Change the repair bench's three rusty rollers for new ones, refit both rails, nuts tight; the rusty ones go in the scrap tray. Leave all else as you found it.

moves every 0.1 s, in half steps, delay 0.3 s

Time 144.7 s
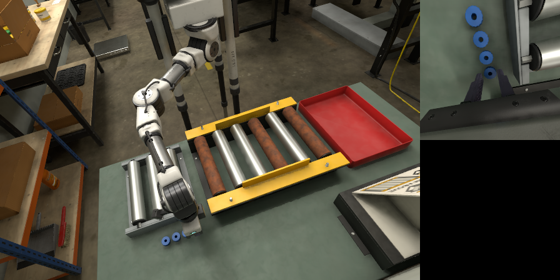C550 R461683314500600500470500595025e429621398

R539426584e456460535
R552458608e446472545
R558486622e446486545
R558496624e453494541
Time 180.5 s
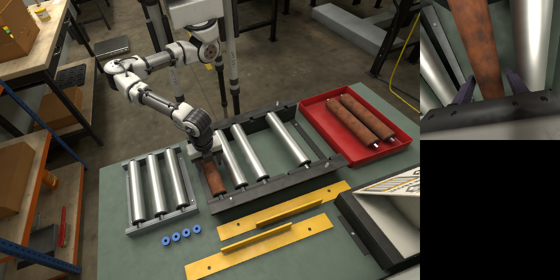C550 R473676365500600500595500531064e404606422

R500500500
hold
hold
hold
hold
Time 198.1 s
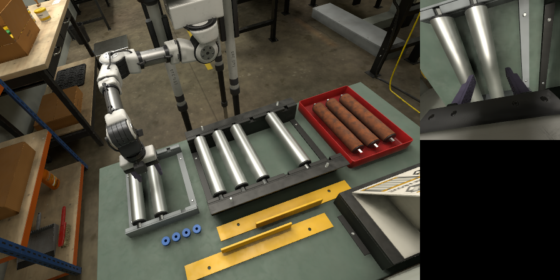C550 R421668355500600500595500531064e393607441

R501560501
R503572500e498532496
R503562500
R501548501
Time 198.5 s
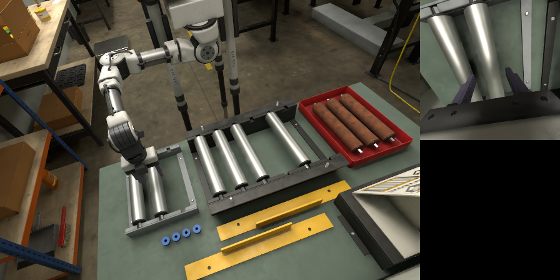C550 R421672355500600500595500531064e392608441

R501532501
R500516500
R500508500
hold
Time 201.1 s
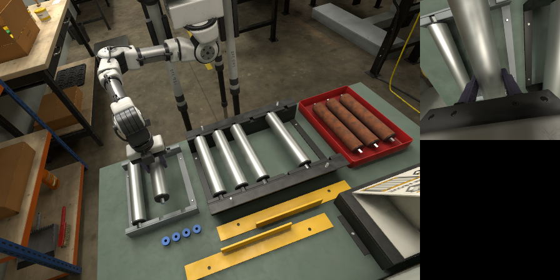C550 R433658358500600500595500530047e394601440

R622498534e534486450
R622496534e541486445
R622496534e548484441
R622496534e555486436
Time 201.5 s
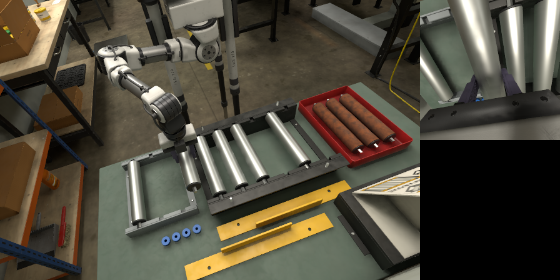C550 R458657365499600500595501530047e399598432

R624496532e563486433
R624496532e572486433
R622496534e579486434
R620498534e585490437
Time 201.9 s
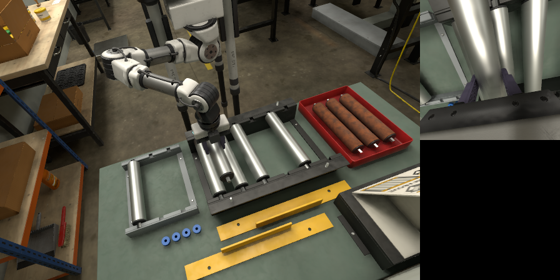C550 R487657372500600500595501530047e412595416

R617504531501500499500e589494441
R601518527e584502450
R581532522e570512459
R550544514e543520472
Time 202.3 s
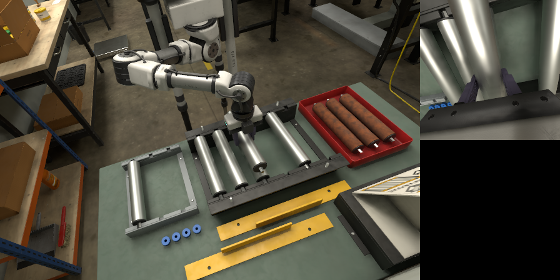C550 R510657378500600499595501530047e424593406

R524544506e522524482
R506528503e507516493
Re501504499
hold
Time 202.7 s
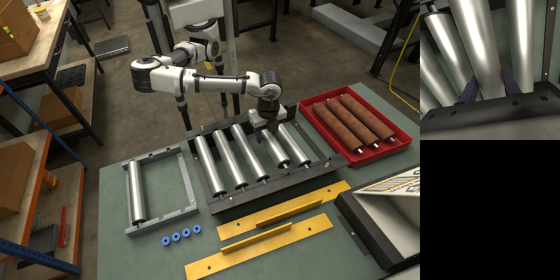C550 R527664382500600500595500530047e439595397

hold
hold
hold
R500498500
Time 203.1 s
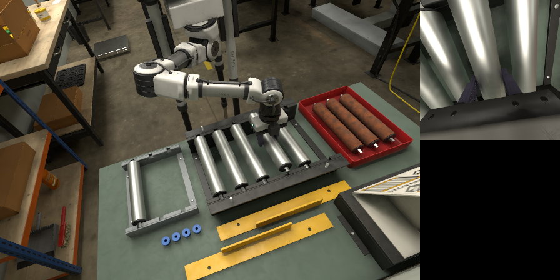C550 R528668383500600500595500530047e440597396

R499502499
R499506499
R499506499
R500506500
R501506501
R501506501
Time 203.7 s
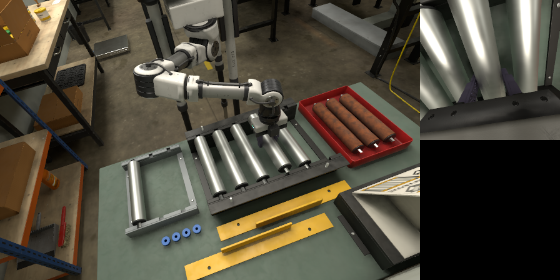C550 R528670382500600500595500530047e439598396

R500506500
R499506501
R499506501
R500506500
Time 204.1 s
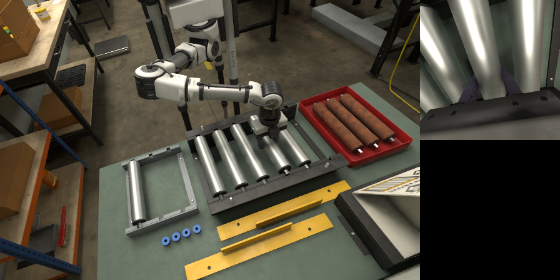C550 R528672382500600500595500530047e440599395

R500506500
R500506500e503498500
R499506501e503498500
R500504500e504502498
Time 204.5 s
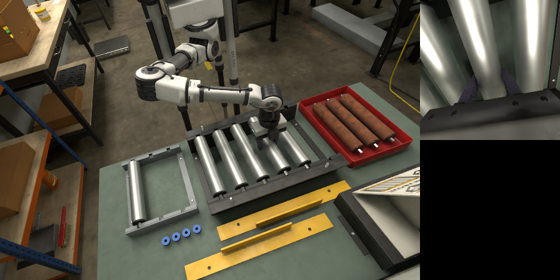C550 R528674382500600500595500530047e440600395

Re501504499
hold
hold
R500496500500500500500
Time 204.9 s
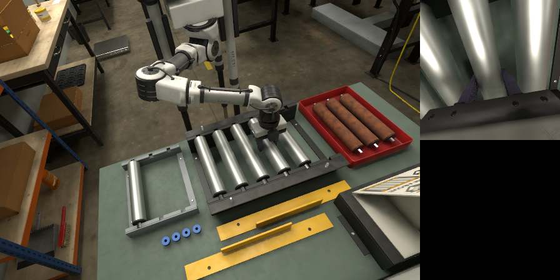C550 R528676382500600500595500530047e440600395

hold
hold
hold
R500500500500500500515
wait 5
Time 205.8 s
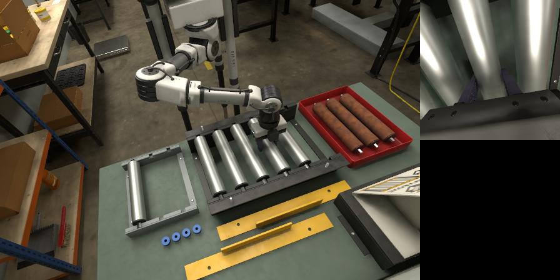C550 R528676382500600500595500530049e440601395

R500488500
R500460500501500501500
R496428499
R486404498500500500505e484454520
R463408490e465454531
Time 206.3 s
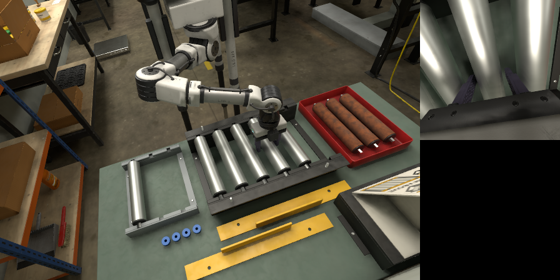C550 R528675382500600500595500530062e440600395

R423440479e435474543
R393476470e414496553
R378494466500500500497e407508560
R378500466e412514563
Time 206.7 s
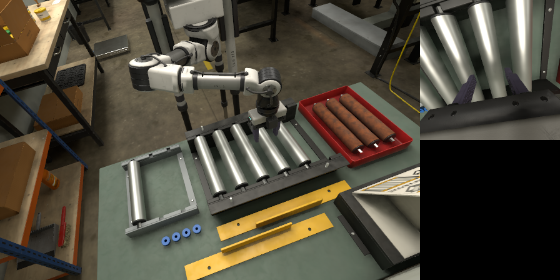C550 R525658381500600500595500530062e436592399

R378500466e420516564
R378502466e431514564
R378500466e439510564
R378500466e448512561
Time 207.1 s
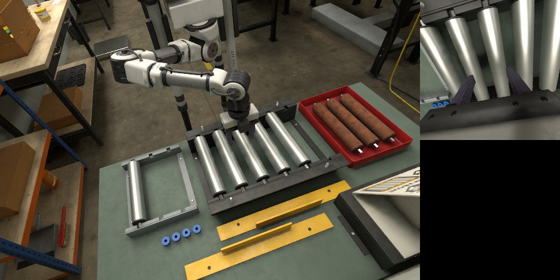C550 R501654375501600499595500531064e418593411

R378500466e455514556
R379502465e460512553
R379500465e467514546
R378500466e473516540
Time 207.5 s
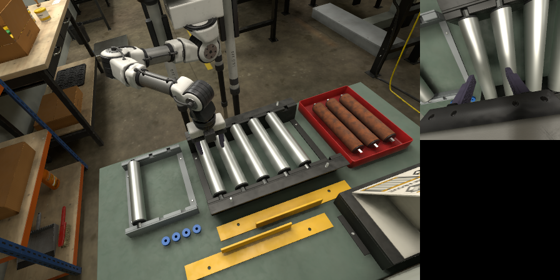C550 R475654368500600500595500531064e404596425

R378500466e478512534
R378502466e484508529
R378500466e488508522
R379502465e490512516
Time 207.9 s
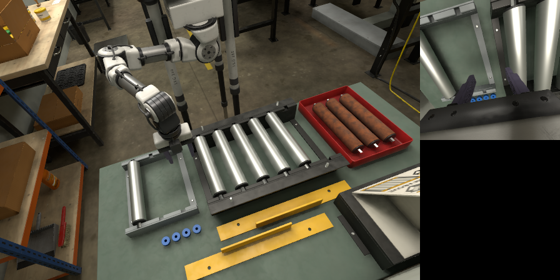C550 R450654361500600500595500531064e397599435

R380508466e494514506
R389522469e496520502
R412542474e497526497
R440556482e498526493
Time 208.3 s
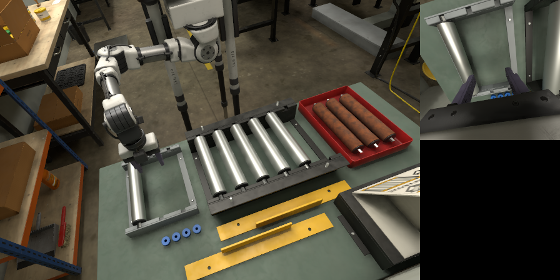C550 R421655354501600500595499531064e394602440

R470560491e497530497
R489548495e497526500
R499526499
hold
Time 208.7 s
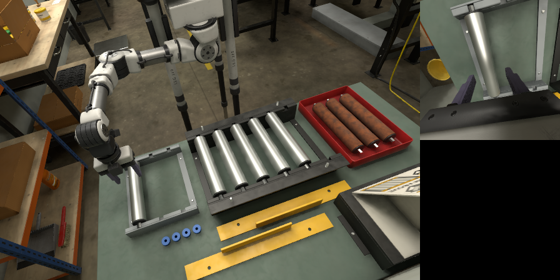C550 R405662350501600500595499530064e393607439

hold
hold
R501532499
R501560499
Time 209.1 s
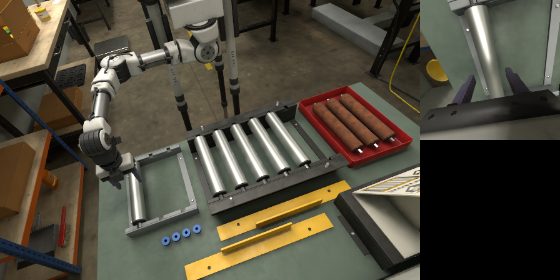C550 R403668349500600500595500531064e393610439

R501574499
R500564500e496526499
R501548501
R500532500
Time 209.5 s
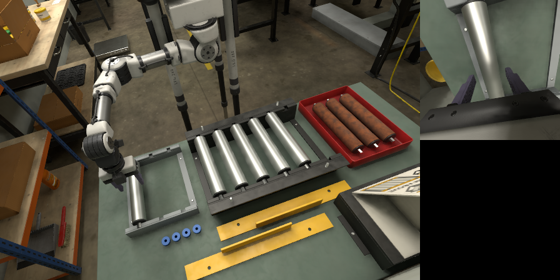C550 R403674349500600500595500530064e393613439

R500518500
R500508500
hold
R500500500500500500466
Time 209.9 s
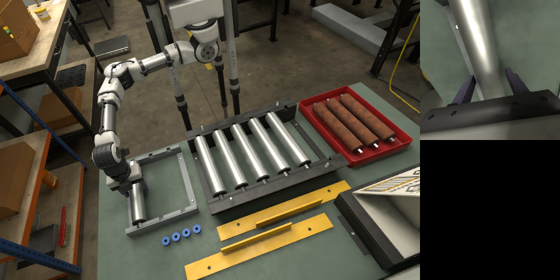C550 R403685349500600500595500530064e393618438

hold
hold
hold
hold
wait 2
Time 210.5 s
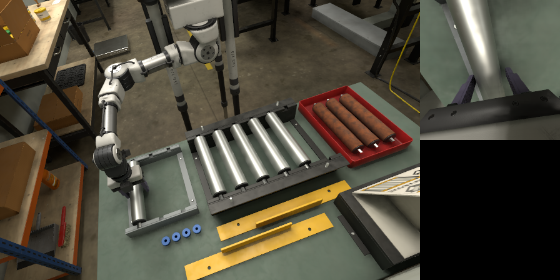C550 R403686349500600500595500530064e393619438

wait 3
R501478501
R501452501
R503414500e500456506
R509390503e503442500
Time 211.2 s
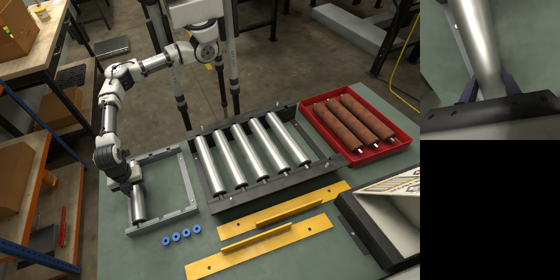C550 R403686349500600500595500530047e393619438

R536386509e503442506
R566398518e503448508
R594434526e503460508
R613466533e504474501
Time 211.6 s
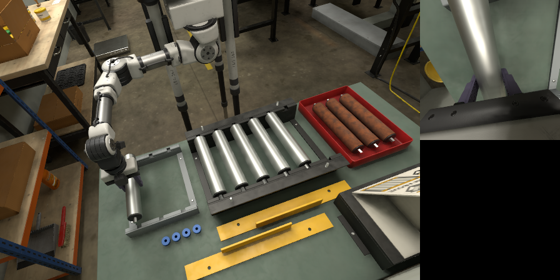C550 R404672349500600500595500530047e393612439

R623488537e506486494
R625492537e510488484
R627496538e514488477
R627496538e519488468
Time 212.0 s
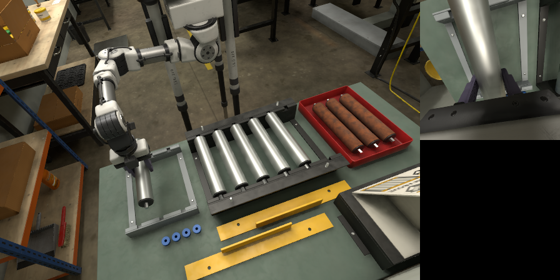C550 R422658354500600500595500530047e393603440

R625498537e523490461
R627496535e530486454
R625496537e537486447
R625496537e544484442
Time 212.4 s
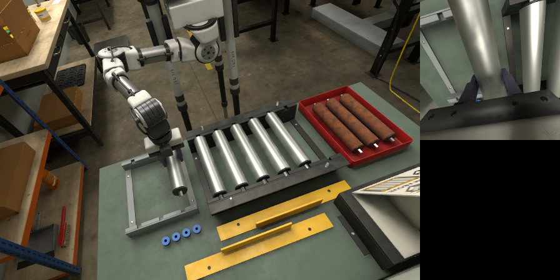C550 R448657362499600500595501530047e396601436

R625496537e551486438
R625496537e556490435
R625494537e568486432
R625496537e576484432
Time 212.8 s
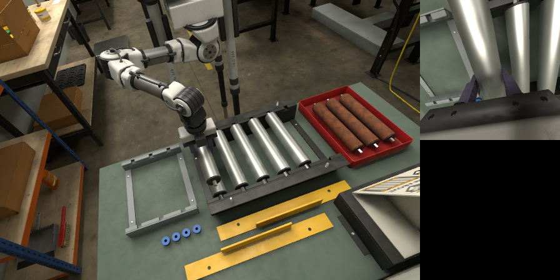C550 R474657369500600500595501530047e403598425

R624496535e585486434
R623496537e589488438
R623496537e598490441
R624496535e608490445
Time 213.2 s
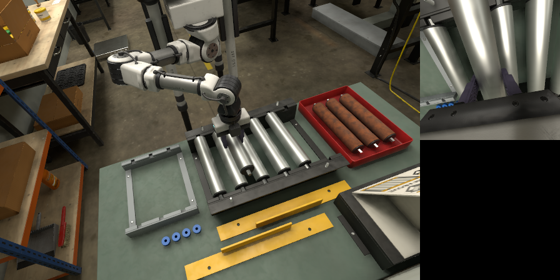C550 R500657376500600500595501530047e417595411

R624496535e612492452
R624496535e618492460
R623498537e619498467
R618502535e617500476
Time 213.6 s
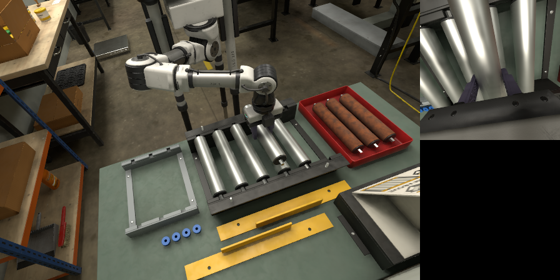C550 R526657383500600500595500530047e437593398

R604516530e606510482
R584532525500500500500e587520487
R553544514e556528490
R524546506e528524494
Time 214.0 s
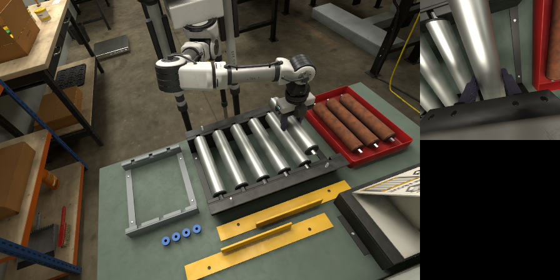C550 R552658391500600500595500530047e462592391

R506528500e506514497
Re499506499
hold
hold
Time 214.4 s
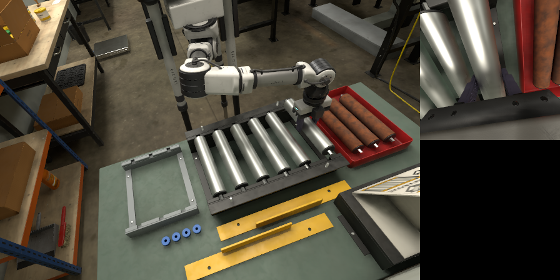C550 R565667394499600500595501530047e475597388

R499498501
R497500500
R497504500
R499506499
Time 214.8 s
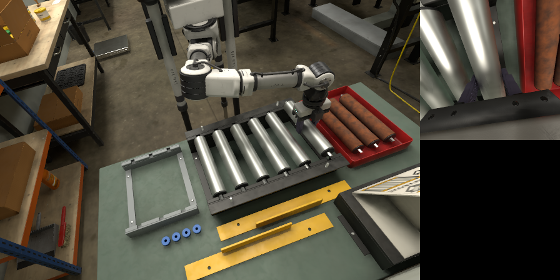C550 R565668394500600500595500530047e475598388

R500506500
R500506500
R499506501
R499506501
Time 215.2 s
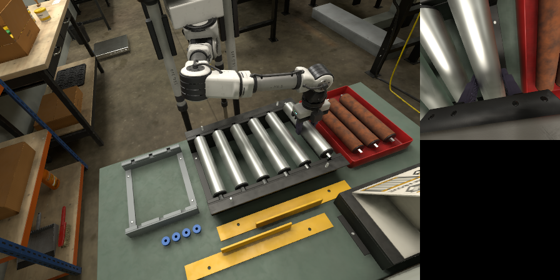C550 R564670394500600500595500530047e475599388

R500506500e500500500
R500506500e500500500
R500504500
R500506500
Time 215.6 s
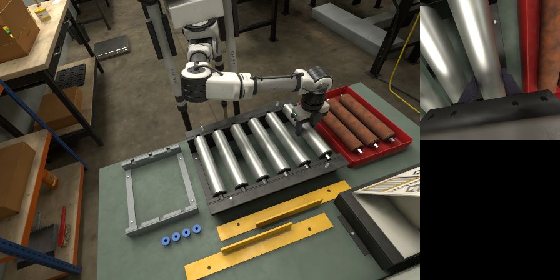C550 R564672394500600500595500530047e475600388

R500506500
R500506500
R499504501
R499502501
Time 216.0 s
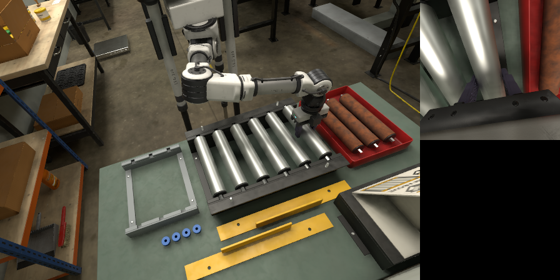C550 R564675394500600500595500530047e476601388

hold
hold
R500496500500500500500
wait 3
R500500500500500500515
hold
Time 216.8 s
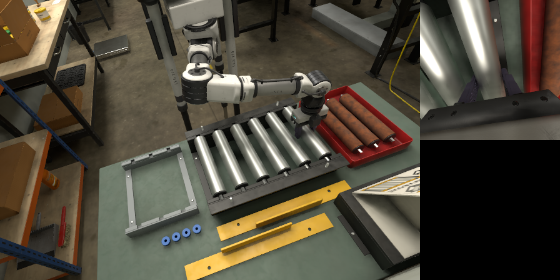C550 R564676394500600499595500530047e475602388

hold
hold
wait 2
R500488500
R500460500
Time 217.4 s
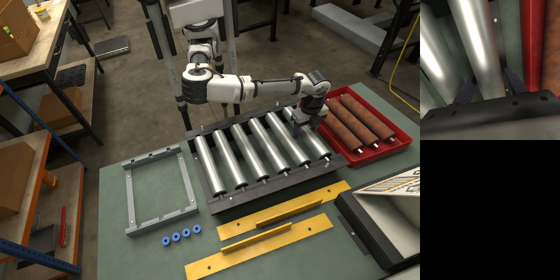C550 R564676394500600499595500530062e475602387

R499428499
R497400494501504501500e492452512
R487400476501514501460e481446515
R466432440500532500460e462466511
R444470408500546500460e446486507
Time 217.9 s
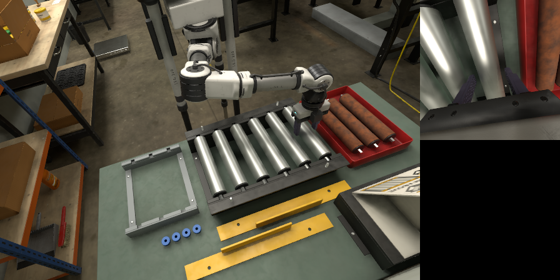C550 R564668394500600499595500530062e475599388

R434492393500552500500e445496506
R435500391500552500468e453500505
R437502393500552500500e462502505
R437502393500552500500e469504504
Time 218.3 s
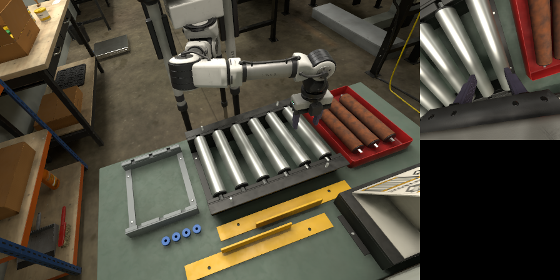C550 R558653383500600500599500511052e468591390

R434500393499552501500e475504503
R434500393499552501500e486506500
R437500393499552501500e493508499
R435500391500552500500e500510497
